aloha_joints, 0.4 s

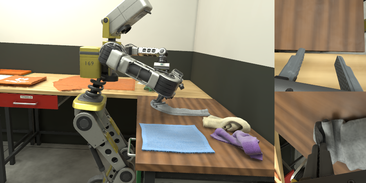R joints 67 32 -82 107 100 -66 37, 328 22 844, -32 54 -78, 40 -67 -62, 1. L joints 82 79 -82 108 115 -83 -75, 368 291 919, -10 -46 -88, -98 22 0, 55. Torso joints 354. Base. Camera 134 -1266 1184, 5 97 -22, 100 -4 5
[1.430, 1.371, -1.427, 1.885, 2.015, -1.446, -1.310, 0.50, 1.172, 0.550, -1.435, 1.862, 1.747, -1.148, 0.644, 0.01, 0.354, 0.000, 0.000, 0.000]

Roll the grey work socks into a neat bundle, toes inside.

[1.431, 1.372, -1.425, 1.885, 2.017, -1.449, -1.309, 0.50, 1.343, 0.411, -1.529, 1.931, 1.601, -1.242, 0.942, 0.00, 0.353, 0.000, 0.000, 0.000]
